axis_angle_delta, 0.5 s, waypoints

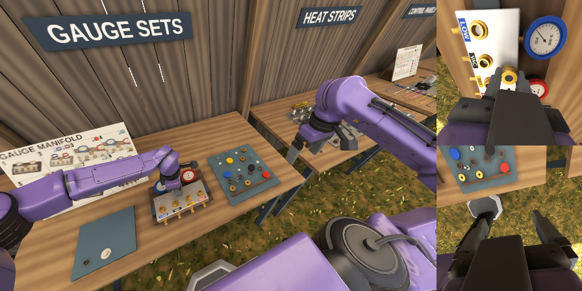R 303 -416 274, 0 0 -100, 0 -100 0, 94. L 465 7 66, 0 0 -100, 98 -18 0, 32. Base. Camera 124 -32 645, 64 -28 -72, -40 -92 0

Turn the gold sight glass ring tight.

right position: 0.0 0.0 0.0
left position: 0.0 0.0 0.0; rotation: 0.00 0.00 -1.00 66.4; gripper: 0.1
base: 0.0 0.0 0.0
